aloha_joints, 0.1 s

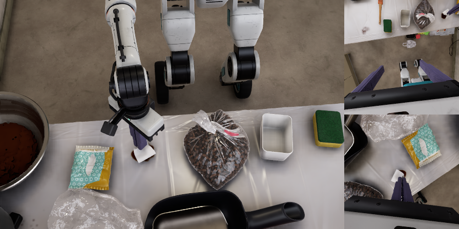R joints 73 13 -40 29 42 -95 53, 646 -285 48, 0 0 -100, -74 -68 0, 3. L joints 136 31 -101 95 -50 100 -117, 392 127 370, 0 0 -100, 0 -100 0, 128. Torso joints 305. Camera 1117 -248 958, -51 5 -86, 8 100 0
[2.367, 0.538, -1.768, 1.652, -0.878, 1.740, -2.036, 1.00, 1.275, 0.235, -0.691, 0.501, 0.729, -1.655, 0.923, 0.02, 0.305]

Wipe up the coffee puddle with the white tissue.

[2.366, 0.533, -1.769, 1.648, -0.877, 1.742, -2.036, 1.00, 1.261, 0.207, -0.694, 0.441, 0.715, -1.585, 0.911, 0.04, 0.306]
